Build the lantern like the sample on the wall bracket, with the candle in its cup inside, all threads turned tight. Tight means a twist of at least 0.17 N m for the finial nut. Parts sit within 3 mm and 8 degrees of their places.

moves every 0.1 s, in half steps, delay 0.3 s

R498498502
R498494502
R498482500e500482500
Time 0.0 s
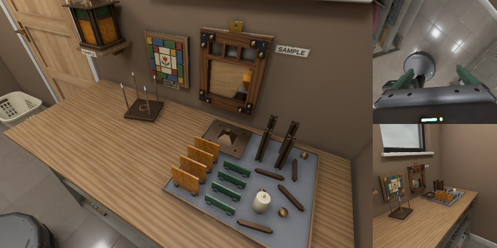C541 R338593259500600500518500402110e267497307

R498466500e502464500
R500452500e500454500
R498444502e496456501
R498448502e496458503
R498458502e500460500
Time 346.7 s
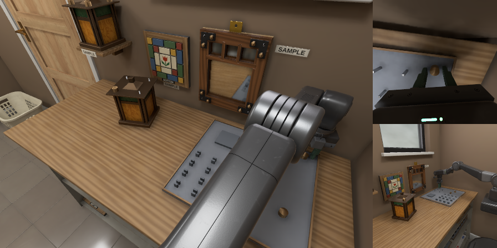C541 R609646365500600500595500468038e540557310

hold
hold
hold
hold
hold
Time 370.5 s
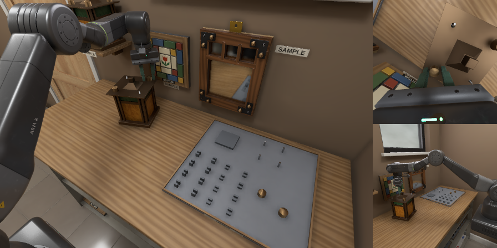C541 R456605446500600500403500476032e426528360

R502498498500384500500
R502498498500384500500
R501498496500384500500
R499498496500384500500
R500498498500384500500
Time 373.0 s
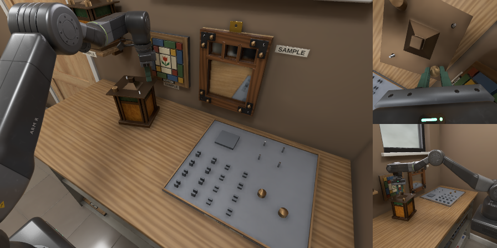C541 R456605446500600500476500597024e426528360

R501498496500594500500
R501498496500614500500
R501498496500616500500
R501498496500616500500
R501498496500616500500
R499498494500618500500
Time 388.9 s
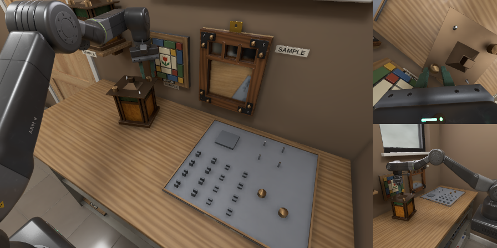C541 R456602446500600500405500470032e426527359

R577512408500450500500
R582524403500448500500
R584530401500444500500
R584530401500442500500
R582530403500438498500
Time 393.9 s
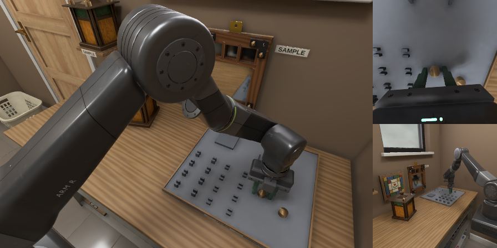C541 R558647328500600500591500459038e493524311

R498498498
hold
hold
hold
hold
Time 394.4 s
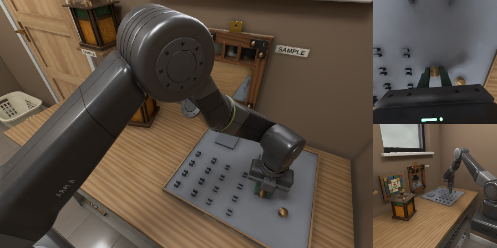C541 R558647328500600500591499459024e493524311

R496482501500498500500
R493460504500494500500
R477432519500482500500
R459414537500470500500
R435416560500454500500
R418432576500442500500
R410450586500438500500
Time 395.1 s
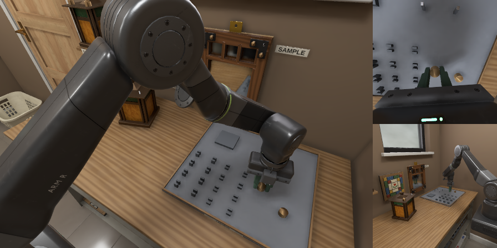C541 R555637331500600500595500468024e489519310

R406460587500440502500
R406464589500438502500
R406466589500436500500
R406468589500436500500
R408468587500436502500
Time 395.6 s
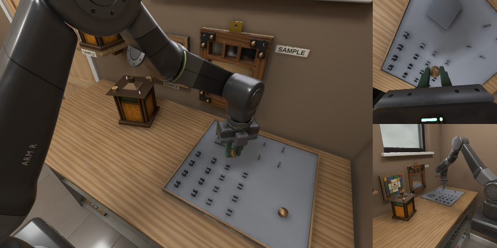C541 R533622352500600500598500520024e471505317

R409468584500434502500
R411468582500434500500
R413470581500434500500
R413470581500434502500
R415470583500434502500
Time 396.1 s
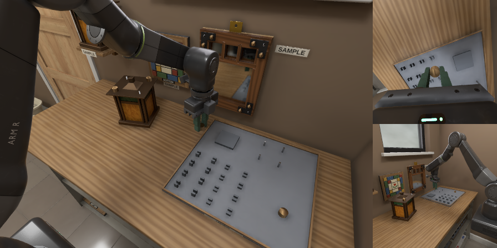C541 R511615374500600499573500569024e455500325

R413468581500434500500
R413468581502434500500
R411468584502434502500
R410468586500434502500
R408468587500436500500
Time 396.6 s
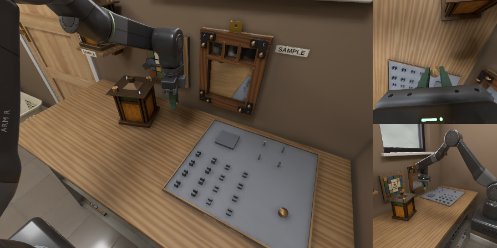C541 R485606398501600499513501599024e441500332

R406468589500438500500
R406468589500440502500
R408468588500442502500
R408468587502446502500
R408468587502452502500
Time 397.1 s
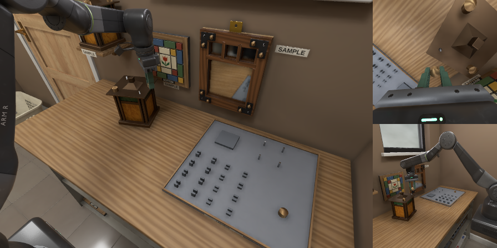C541 R460598422501600499455501589024e429504341

R409474584500456500500
R421490573500466500500
R438508558502476502500
R466518532502488502500
R486520513
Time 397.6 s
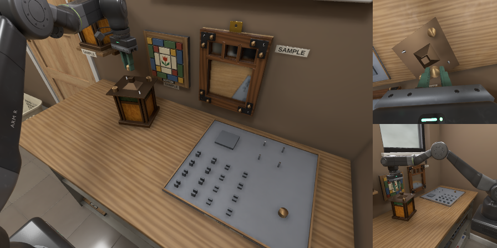C541 R438591444501600499422501562024e417518355

R496510503
R500502498
hold
hold
hold
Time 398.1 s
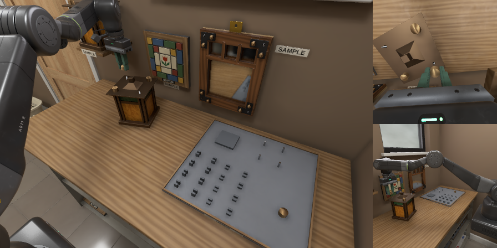C541 R429595453500600500415500553024e412530361

hold
R501498496
R503498493
hold
hold
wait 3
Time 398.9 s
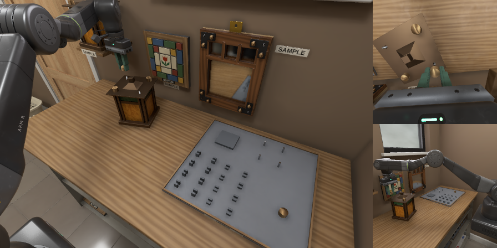C541 R429595452500600500415500553024e412529361

hold
R501510496
R503522495
R503530495
R501530496
R501522496
R499514496
R502510498
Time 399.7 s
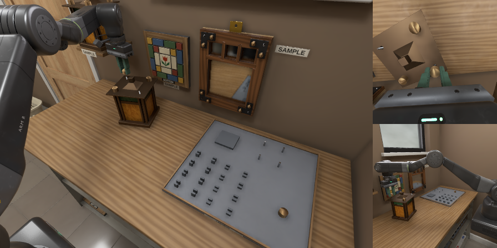C541 R429599452500600500415500553024e413529361

R502510498
R502510498
R499508496
hold
hold
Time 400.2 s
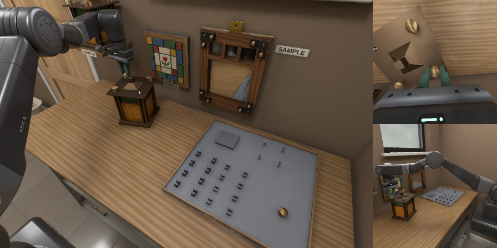C541 R429604452500600500415500553024e413530362

R501504496500546500500
R501504496500592500500
R501504496500612500500
R501504496500614500500
R501504496500614500500
R501504496500614500500
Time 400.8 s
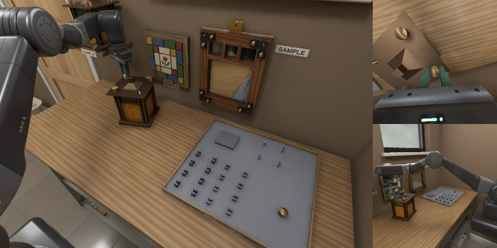C541 R429605452500600500436500577024e412530362

R501504496500616500500
R501504496500616500500
R501504496500614500500
R501504496500614500500
R501504496500614500500
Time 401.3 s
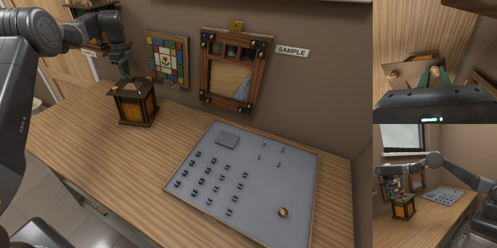C541 R429605452500600500535500594024e413531362

R501504496500616500500
R501504494500616500500
R501504494500614500500
R501504494500614500500
R501504494500614500500
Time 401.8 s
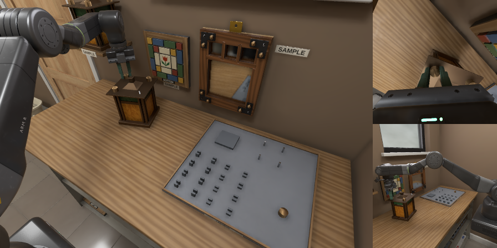C541 R429605452500600500599500517024e413531362

R501504494498614500500
R501504494498614500500
R499504494500616500500
R499504494500608500510
R499504494500568500508
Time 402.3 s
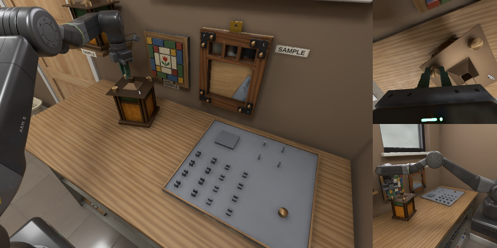C541 R430605452500600500564500423024e413531362

R499504494500526500500
hold
hold
hold
hold
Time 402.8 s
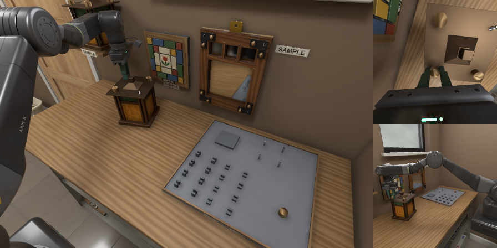C541 R430605452501600500497500400024e413530362

hold
hold
R502496498
hold
hold
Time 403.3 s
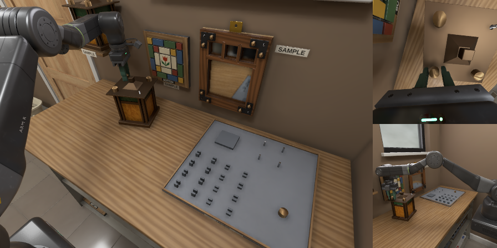C541 R429606452501600500497500400032e412530362

hold
R500496498500462502500
R500494498500422502500
R502494498500406500500
R501496496500406500500
R499496496500406500500
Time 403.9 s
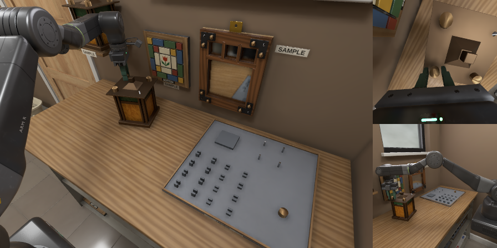C541 R429606452500600500516500401032e413530362

R501496496500412500468
R501496496500444500500
hold
R500498498
hold
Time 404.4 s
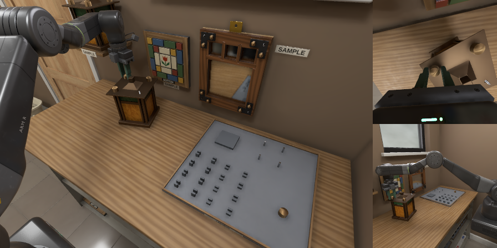C541 R429605452500600500583500444032e413530362

hold
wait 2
R502498498500538500500
R502498498500578500500
R502498498500594500500
R501498496500594500500
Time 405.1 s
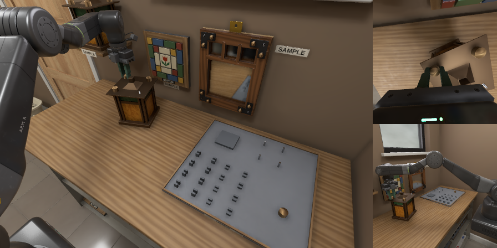C541 R429605452500600500583500445024e413530362

R501498496500594500500
R501498496500588500510
R501498496500556500507
hold
hold
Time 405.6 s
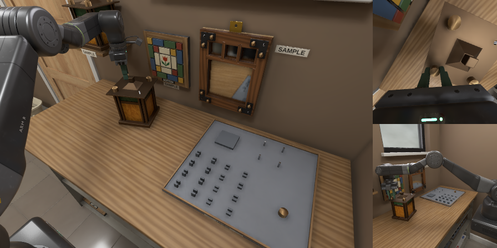C541 R429605452500600500513500401024e413530362

hold
hold
hold
hold
hold
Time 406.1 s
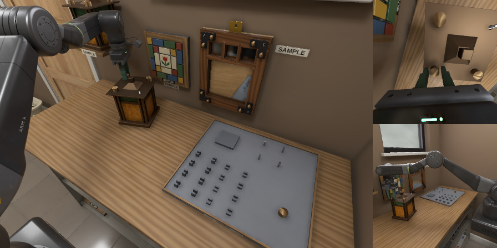C541 R429605452500600500497500400031e413530362

R502498498500454500500
R502498498500408500500
R501498496500388500500
R501496496500386500500
R501496496500386500500
R500498498500388500500
R500498498500388500500
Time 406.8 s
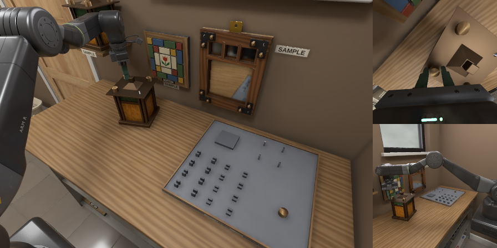C541 R429605452500600500539500408031e413530362

R500498498500386500500
R501498496500386500500
R501498496500386500500
R502498498500388500500
R502498498500388500500
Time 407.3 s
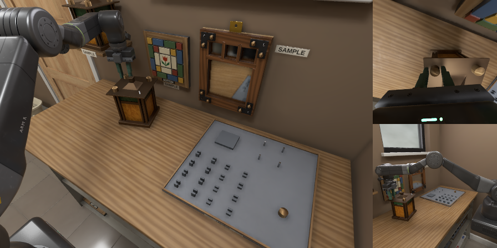C541 R429605452500600500600500498031e413531362

R499498496500386500500
R499498496500386502500
R500498498500388502500
R502498498500388500500
R502498498502386500500
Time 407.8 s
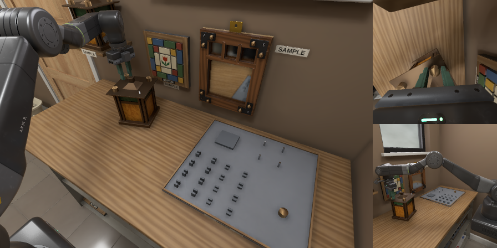C541 R429605452500600499551500586031e412530362

R501496496502386500500
R501496496500386500500
R500498498500394500469
R500500498500434500500
R501498496500476500500
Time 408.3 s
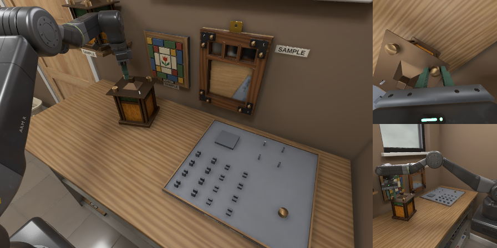C541 R429605452500600500461500592031e413530362

hold
hold
hold
hold
hold
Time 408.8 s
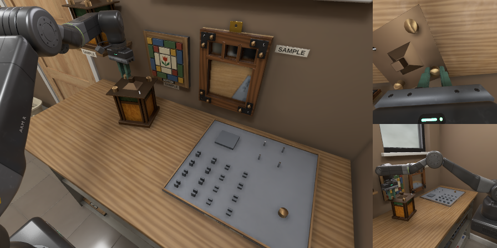C541 R429605452500600500415500553024e412530362

R502496498500546500500
R502496498500594500500
R502496498500612500500
R501496496500612500500
R501496496502612500500
R501496496500614500500
R501498496500614500500
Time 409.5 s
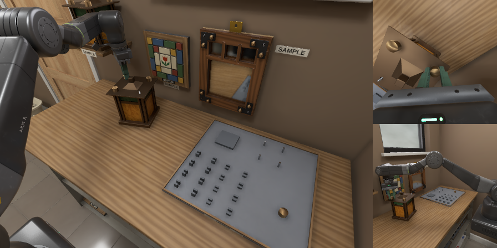C541 R429605452500600500464500593024e413531362

R503498495500614500500
R503496493500614500500
R503496493500614500500
R501496494500612500500
R501496494500612500500
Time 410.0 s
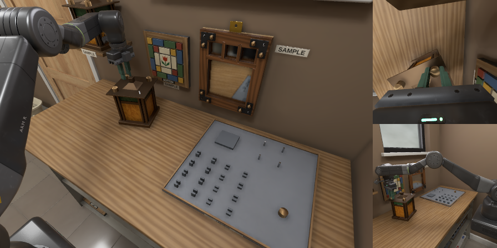C541 R429605452500600500563500578024e413530362

R501498494500614500500
R501498494500614500500
R501498494498614500500
R501496494498614500500
R501496494500612500500
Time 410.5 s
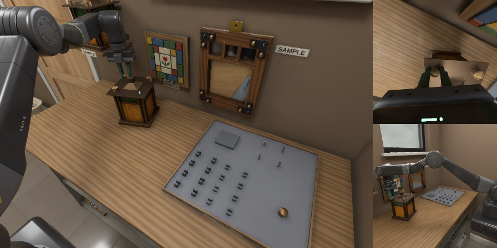C541 R430605452500600500600500495024e413530362

R499498494500612500500
R499498494500614500500
R499498494500606500510
R499498494500566500508
R499496494500524500500
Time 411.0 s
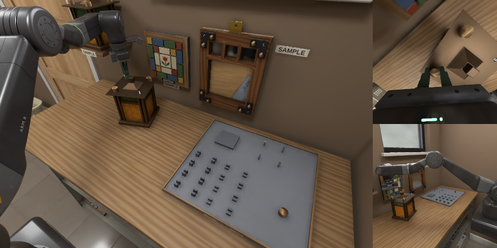C541 R430605452500600500536500407024e413530362

hold
R499498496
hold
hold
hold
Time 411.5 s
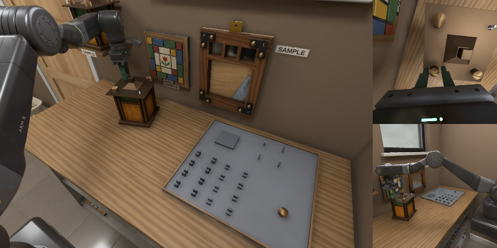C541 R429605452500600500497500400032e412530362

R500498498500454500500
R500498498500408500500
R501498496500388500500
R501496496500388500500
R502496498500386500500
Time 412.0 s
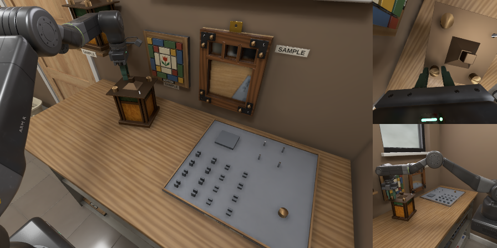C541 R429605452500600500519500402032e412530362

R500498498500386500500
R499498496500386500500
R501498496500388500500
R502498498500388500500
R502498498500386500500
